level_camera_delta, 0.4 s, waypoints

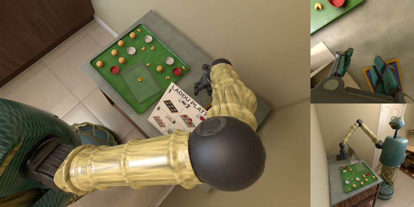R 287 837 324, 1 100 0, 100 -1 0, 60. Base. Camera 930, 4 96 28, 100 -4 0

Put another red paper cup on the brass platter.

R433503578501448500500 B500500500
